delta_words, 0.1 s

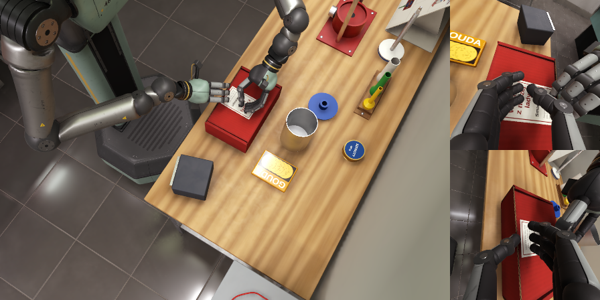R 4 1273 643, 76 59 27, 65 -64 -42, 14, tips 0 -17 145, 23 14 146, 0 15 147, -23 15 147. L 80 1267 594, -49 68 -55, -86 -25 45, 4, tips 0 12 145, 23 -10 146, 0 -10 147, -23 -7 145. Base. Camera 2142, 1 95 33, 100 -1 0

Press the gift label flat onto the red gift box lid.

R left 6 up 1 away 4 open 1t500500500i500500500m500500500r500500500 L left 2 down 6 away 2 tipaway 0 open 1t500501500i500501500m500500500r500489505 B500500500
